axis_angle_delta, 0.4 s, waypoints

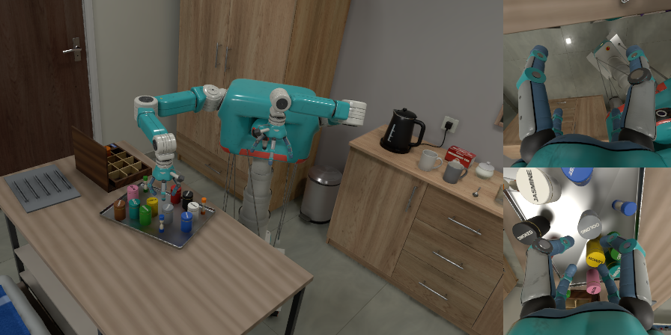R 521 -350 123, 0 0 -100, 22 -97 0, 53, tips 0 -33 123, 33 0 124, 0 33 123, -33 0 123. L 418 31 308, 0 0 -100, 0 -100 0, 126, tips 0 73 123, 73 0 123, 0 -73 123, -73 0 123. Base. Camera 1819 7 1071, -86 -3 -51, -10 99 12

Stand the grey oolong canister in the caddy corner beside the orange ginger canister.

right position: 1.8 1.9 -2.1; rotation: 0.49 -0.61 0.62 0.4; gripper: 5.3; thumb: 0.0 0.0 0.0; index: -0.1 0.0 0.0; middle: 0.0 0.0 0.0; ring: 0.0 0.0 0.0
left position: 0.0 0.0 0.0
base: 0.0 0.0 0.0
